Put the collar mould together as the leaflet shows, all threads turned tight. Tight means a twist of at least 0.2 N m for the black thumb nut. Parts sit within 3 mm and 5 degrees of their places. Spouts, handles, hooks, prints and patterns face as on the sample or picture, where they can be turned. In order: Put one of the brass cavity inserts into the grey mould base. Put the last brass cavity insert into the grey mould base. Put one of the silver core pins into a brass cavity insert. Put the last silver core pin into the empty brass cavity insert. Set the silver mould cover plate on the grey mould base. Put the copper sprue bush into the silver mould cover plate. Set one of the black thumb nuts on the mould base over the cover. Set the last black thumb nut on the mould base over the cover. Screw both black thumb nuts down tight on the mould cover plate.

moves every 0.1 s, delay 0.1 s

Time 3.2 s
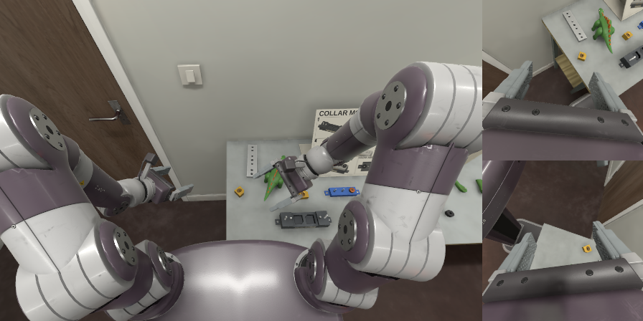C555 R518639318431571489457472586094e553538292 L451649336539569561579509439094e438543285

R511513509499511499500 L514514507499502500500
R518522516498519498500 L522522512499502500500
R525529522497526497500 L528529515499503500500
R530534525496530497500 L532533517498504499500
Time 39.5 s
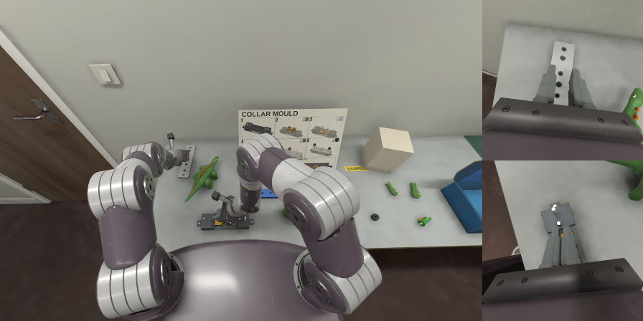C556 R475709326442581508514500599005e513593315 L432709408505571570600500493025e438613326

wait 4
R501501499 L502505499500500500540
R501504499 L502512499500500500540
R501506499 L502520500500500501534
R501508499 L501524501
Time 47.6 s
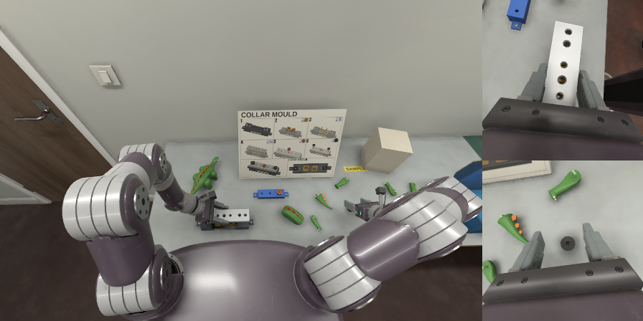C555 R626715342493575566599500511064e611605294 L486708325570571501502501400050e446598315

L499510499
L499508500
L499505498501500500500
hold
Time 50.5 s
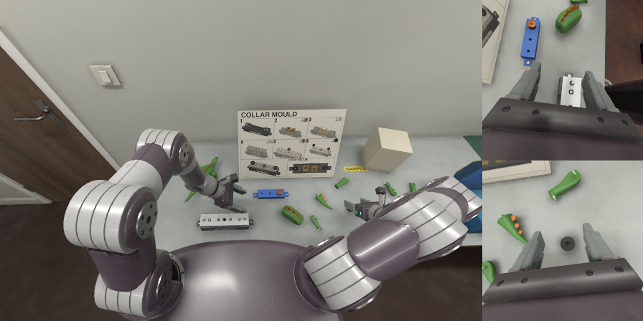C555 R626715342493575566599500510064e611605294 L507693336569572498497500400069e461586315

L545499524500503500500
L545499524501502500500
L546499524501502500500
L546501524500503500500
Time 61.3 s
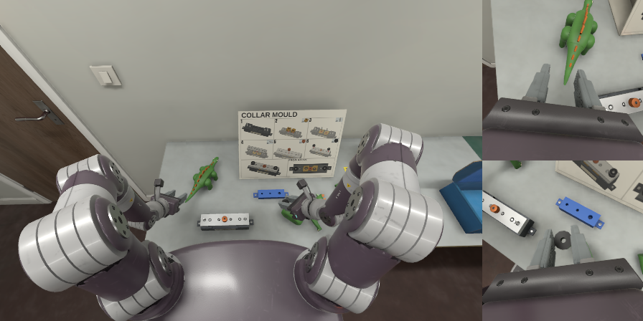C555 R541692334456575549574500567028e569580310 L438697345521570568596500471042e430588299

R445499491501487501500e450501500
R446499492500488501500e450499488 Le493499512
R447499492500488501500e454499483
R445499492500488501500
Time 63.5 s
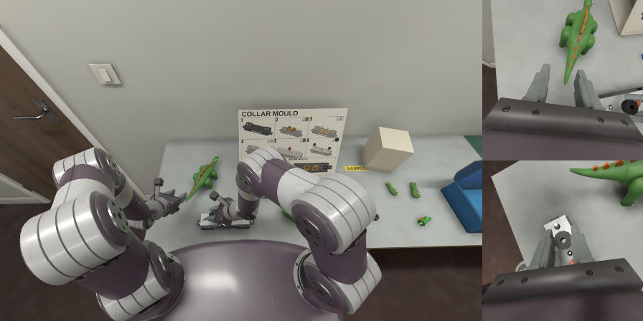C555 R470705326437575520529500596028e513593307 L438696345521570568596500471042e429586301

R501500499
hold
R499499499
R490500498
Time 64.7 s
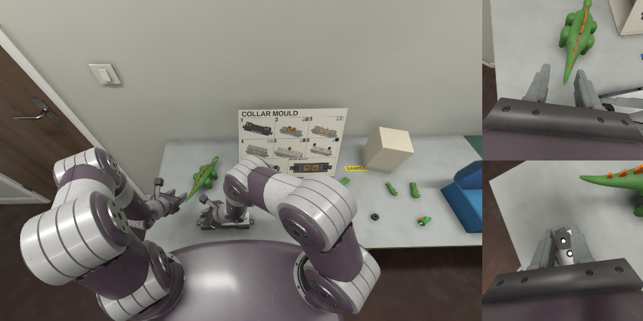C555 R460710326437575520529499596028e507599304 L439696345521570568596500471042e429586302

hold
hold
hold
R501503499500500499518
hold
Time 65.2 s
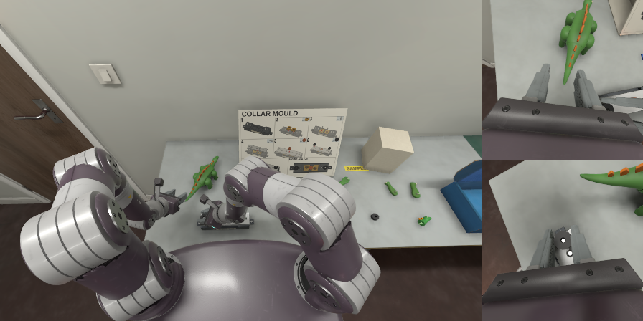C555 R460711326437575520529499596028e507600305 L439696345521570568596500471042e429586302

hold
R501499500
hold
hold
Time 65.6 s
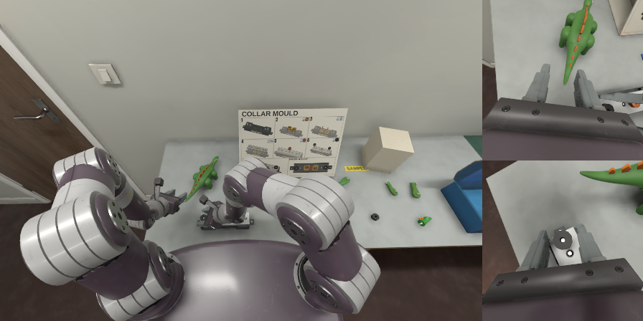C555 R460712326437575520529499596046e506600305 L439696345521570568596500471042e429586302

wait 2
R501492499
R501482499
R505470500500501500500
R512459500500503500500
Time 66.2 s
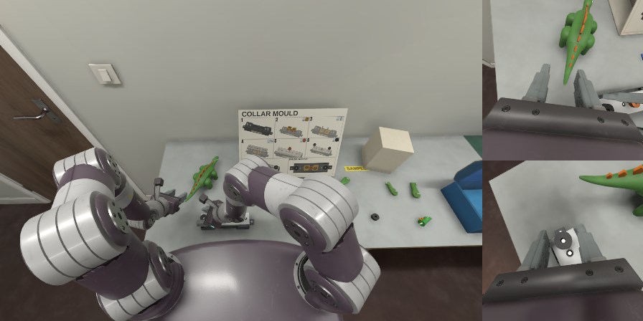C555 R460708326437575520529499596046e507597304 L439696345521570568596499471042e429586301

R525461500500507500500
R540473502500511500500
R550485503500514500500
R553495503499516499500
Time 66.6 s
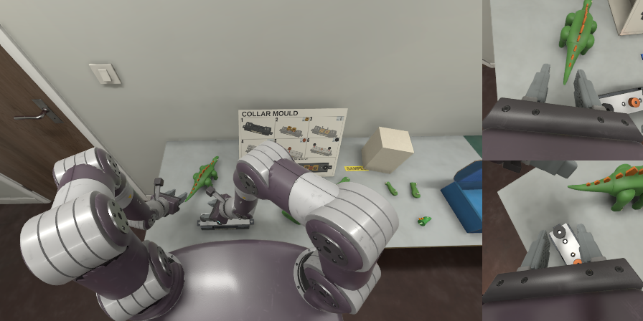C555 R471693327440575526539499592046e515582301 L439696345521570568596499471042e429586302

R555499503499517499500
R555500503500516499500
R555500503500516499500
R556500503500517499500
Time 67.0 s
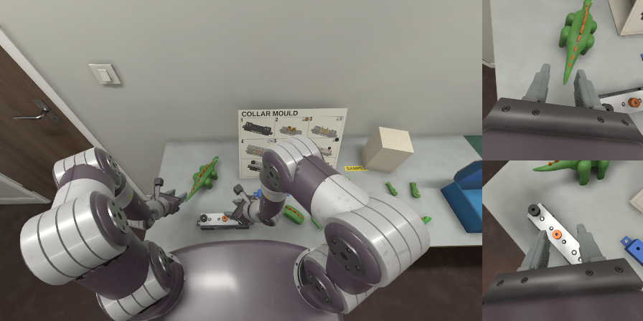C555 R494692328448576538559500581046e526579302 L438696345521570568596499471042e429586302

R556500502500517499500
R556501502499517499500
R556500503499517499500
R555500502500517499500
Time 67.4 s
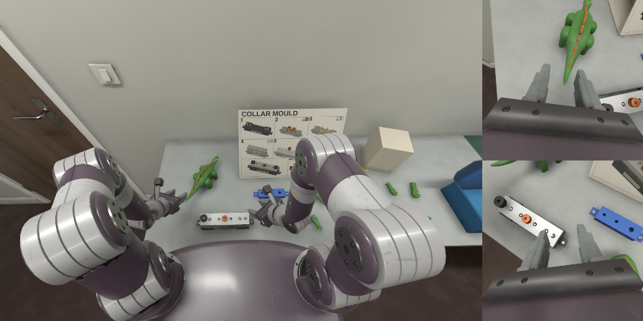C555 R519692329459577549577500564046e542579305 L438696345521570568596500471042e429586302

R556500502500517499500
R557500502499517499500
R556500502499517499500
R556500502499517499500
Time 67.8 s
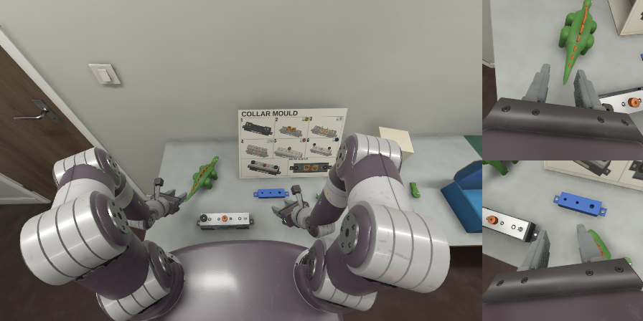C555 R543692330472577557590500544046e561578303 L438696345521570568596500471042e428586302

R557500503499517499500
R557500502499516499500
R557500502499516499500
R557500501499517499500
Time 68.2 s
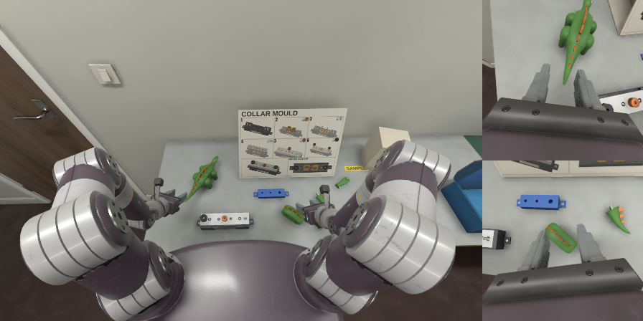C555 R567692330487578561598500521046e577578296 L438696345521570568596500471042e428586302

R557500501499517499500
R556500501499517499500
R557500501499517499500
R558500501498517499500
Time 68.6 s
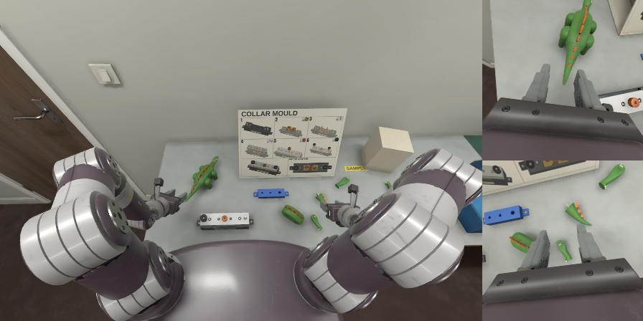C555 R591692331502579562600500497046e586577291 L438696345521570568596500471042e428586302

R557500500498517500500
R558500500499518500500
R558500500499517499500
R557499500499517499500
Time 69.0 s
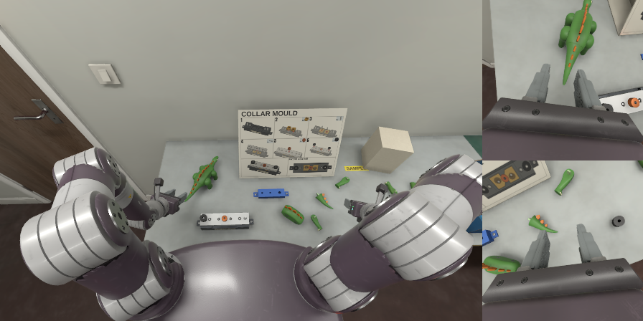C555 R616692331516580558596501473046e593579289 L438696345521570568596500471042e428586302

R556501499499517499500
R556505499499517500500
R548515499499514500500
R536528499499511499500
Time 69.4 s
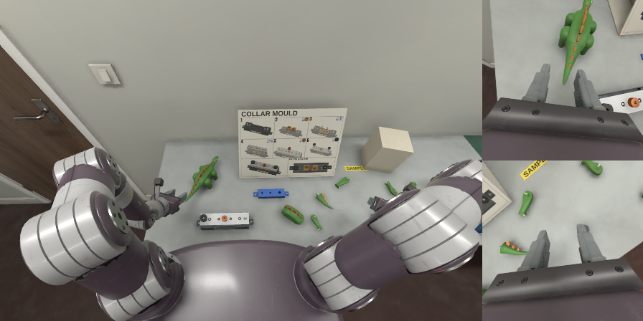C555 R640693331529581552587501450046e601582289 L438696345521570568596500471042e428586302

R522536499499507499500
R510537499
R503529498500502499500
R500520498
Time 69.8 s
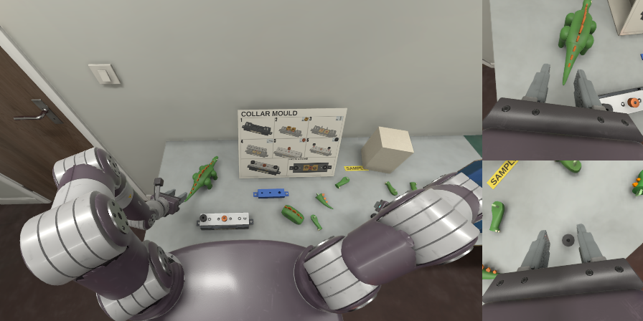C555 R650708331534581548581500442046e606597291 L438696345521570568596500471042e428586302

R499511499
hold
hold
hold
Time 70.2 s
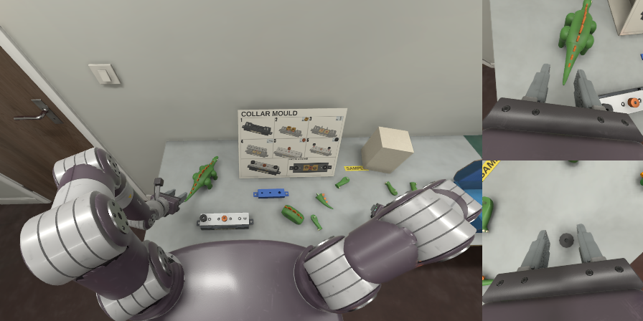C555 R651714330535581547581500441046e606603291 L438696345521570568596500471042e428586302

R499499499
hold
hold
R498499499
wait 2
R499500499500499500500
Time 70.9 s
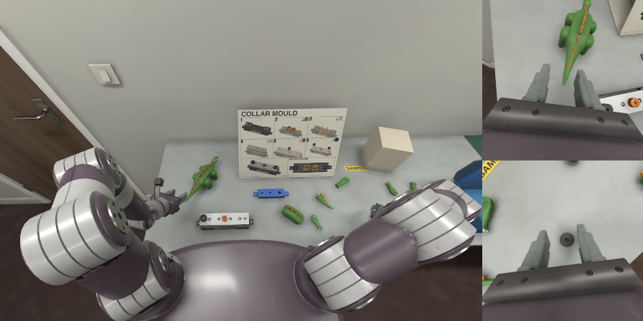C555 R650714330535581547581500441046e606603291 L438696345521570568596500471042e428586302

R500505499500496500500
R501511499501493500500
R502517499501492500500
R501520498500493500500
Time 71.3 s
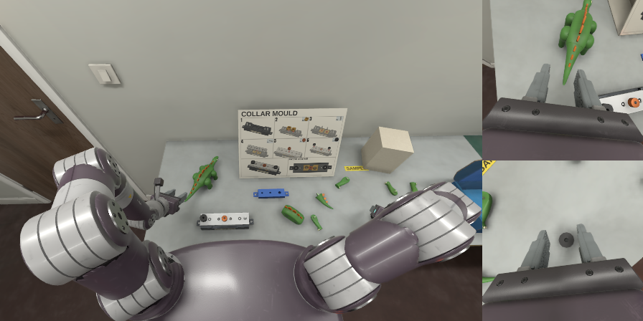C555 R651716330532581549584500446046e608606290 L438696345521570568596500471042e428586302

R500516499
R500510499
R499504499
R499500499
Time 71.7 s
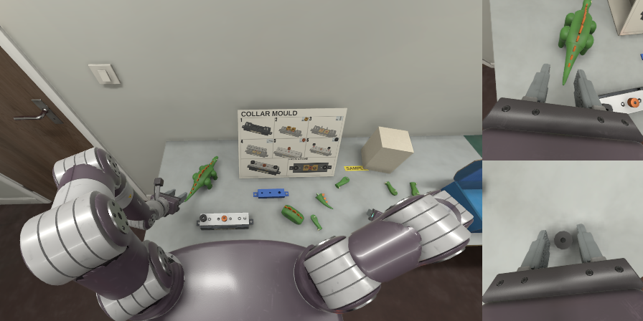C555 R651724330529581551587500451046e610613290 L438696345521570568596500471042e428586302

hold
hold
R499499500501500500460
R499499500500500500460
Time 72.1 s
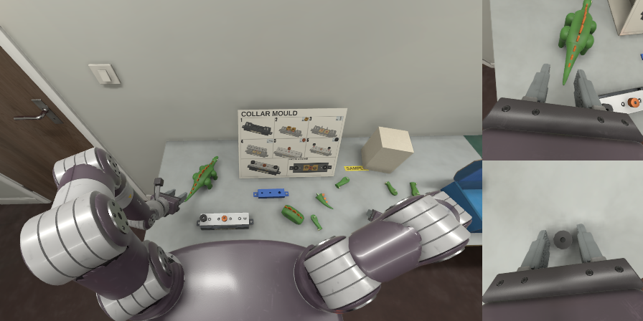C555 R651724330529581551587500451046e610613290 L438696345521570568596500471042e428586302

R499498499500500500460
hold
R499499499
R500499499500500500468
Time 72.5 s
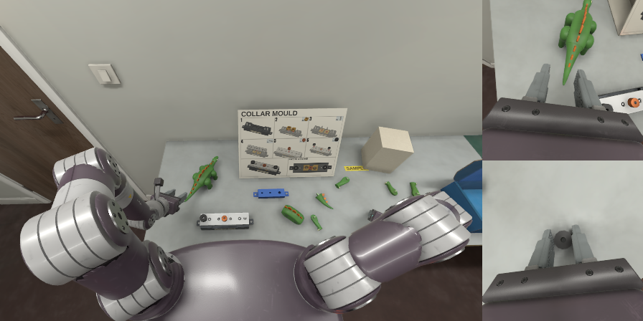C555 R651724330529581552587500451028e610613289 L438696345521570568596500471042e428586302

hold
hold
R499498499
R499489499
R499476500
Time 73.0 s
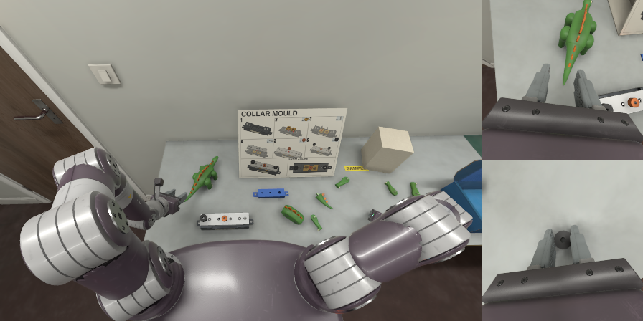C555 R651724330529581551587500451027e610613289 L438696345521570568596500471042e428586302

R499462500
R499452500
R494447499500498500500
R487448500500495500500
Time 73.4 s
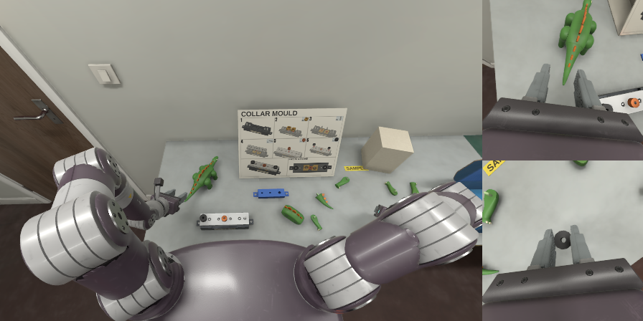C555 R651709330529581551587500451027e608599289 L438696345521570568596500471042e428586302

R473459500500491501500
R458472500500486501500
R448485500501483501500
R443494499501481501500
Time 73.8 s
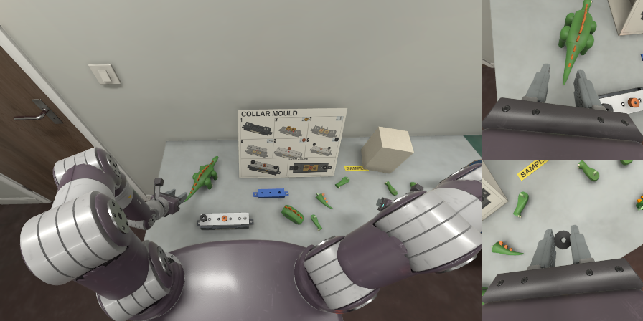C555 R640692330523581554592499462027e602581287 L438696345521570568596500471042e428586302

R442499499500480501500
R441500499500480501500
R442499499501481501500
R441499498501481501500
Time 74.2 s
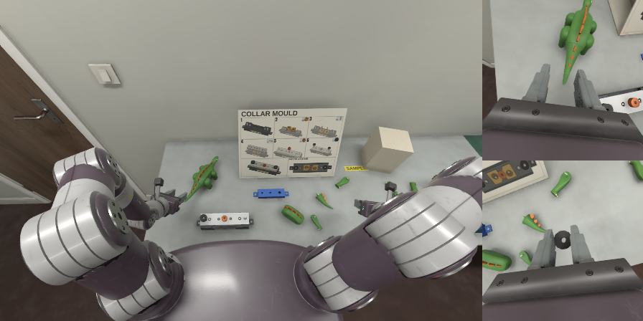C555 R616691330507581558599499489027e596577288 L438696345521570568596500471042e428586302

R441499497500481501500
R442499497500481501500
R443499498501480501500
R443499497501480501500
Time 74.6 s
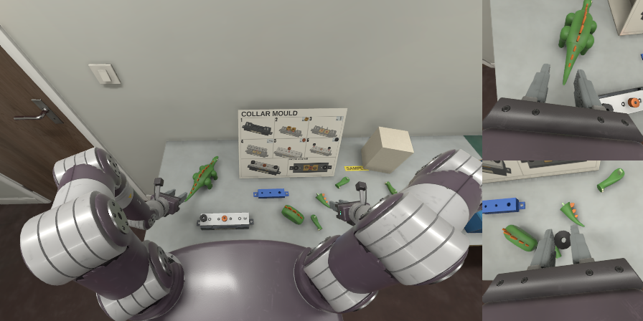C555 R591691330491581558599500516027e588575290 L438696345521570568596500471042e428586302

R442500496500481501500
R442500496500481501500
R443499496500481501500
R443499496500481501500
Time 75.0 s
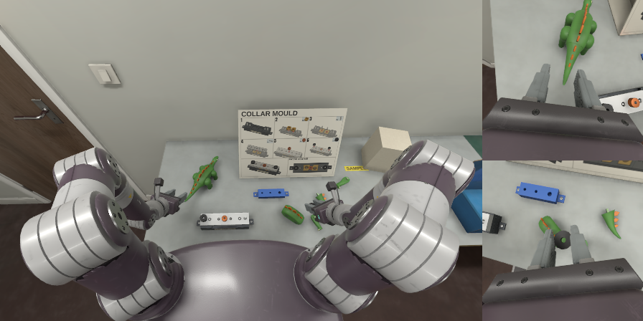C555 R567691330475581553590500543027e579575295 L438696345521570568596500471042e428586302

R444499496501481501500
R444499495501480501500
R445499495500481501500
R445499495500481501500
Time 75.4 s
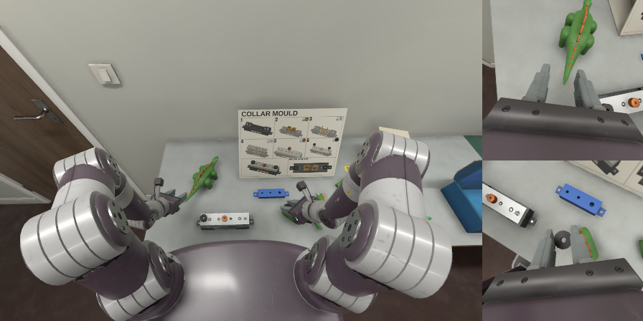C555 R542691329461581544575500566027e564575301 L438696345521570568596500471042e428586302

R445499495500481501500
R446501495500481501500
R450508496500482501500
R455516496500484501500
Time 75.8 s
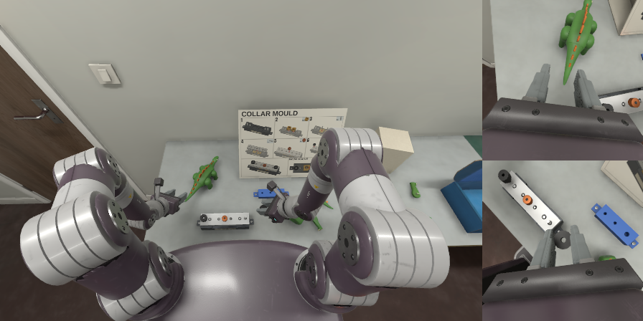C555 R519691328451581531554500584027e547575305 L438696345521570568596500471042e429586302

R470524497501489501500
R483528498501494501500
R493523498
R499515498
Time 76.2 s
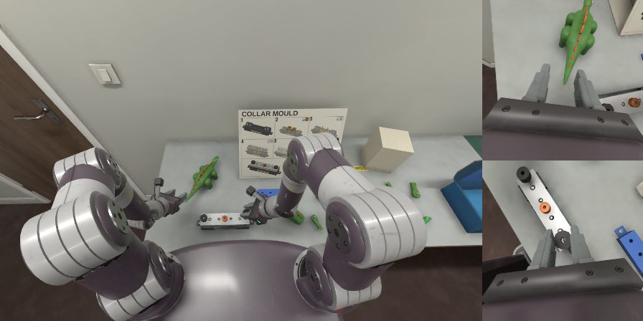C555 R504701327446581523539500592027e537585309 L439696345521570568596500471042e429586301

R501507498500500500500
hold
hold
hold
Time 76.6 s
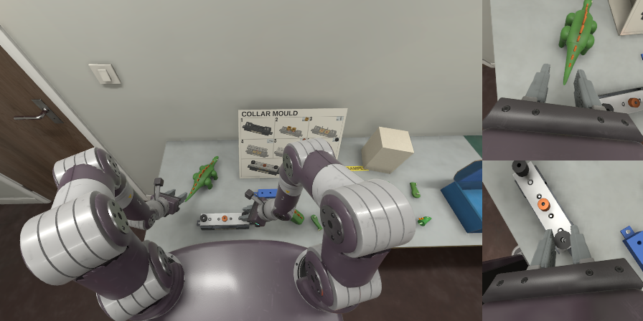C555 R504705327445581522538500592027e536589310 L438696345521570568596500471042e429586302

hold
R501500500
hold
R501499500
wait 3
R501502499
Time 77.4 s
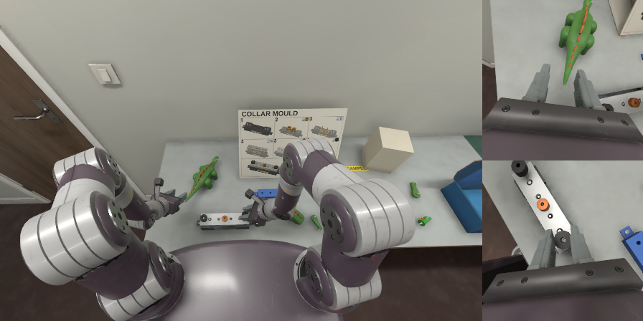C555 R504705327445581522538500592027e537589311 L438696345521570568596500471042e429586302

R501506499500500499500
R501509499
R500510498
R500510499501500500500
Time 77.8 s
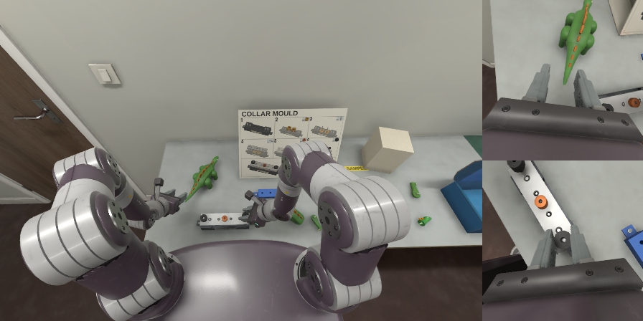C555 R504708327446581522538500592027e536592311 L438696345521570568596500471042e429586302

R501509499
R501505499
hold
hold
